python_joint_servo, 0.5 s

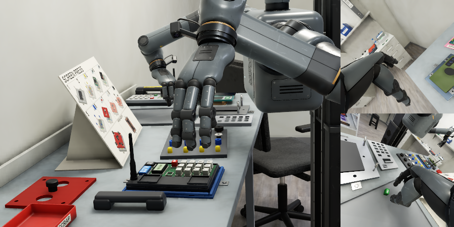R joints 56 105 -78 91 141 -90 -125, 359 -506 58, -3 4 -100, -41 91 5, 15, tips 17 25 124, 25 68 125, 6 44 75, -13 40 66. L joints -42 61 64 134 53 -105 61, 283 597 248, -2 2 -100, -39 -92 -1, 96, tips 17 13 122, 29 -106 123, 6 -107 125, -18 -107 121. Torso joints 636. Base. Camera 297 1381 460, 4 -97 -23, -100 -2 -6
right.servo_j([0.972, 1.838, -1.357, 1.584, 2.462, -1.578, -2.182])
right.gripper.move(0.015)
right.move_thumb(0.017, 0.025, 0.124)
right.move_index(0.025, 0.068, 0.125)
right.move_middle(0.006, 0.044, 0.075)
right.move_ring(-0.013, 0.040, 0.066)
left.servo_j([-0.732, 1.062, 1.124, 2.333, 0.925, -1.840, 1.072])
left.gripper.move(0.096)
left.move_thumb(0.017, 0.013, 0.122)
left.move_index(0.029, -0.106, 0.123)
left.move_middle(0.006, -0.107, 0.125)
left.move_ring(-0.018, -0.107, 0.121)
torso.move(0.636)
base.move(0.000, 0.000, 0.000)

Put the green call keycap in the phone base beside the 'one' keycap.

right.servo_j([0.923, 1.822, -1.382, 1.587, 2.456, -1.516, -2.229])
right.move_index(0.026, 0.068, 0.125)
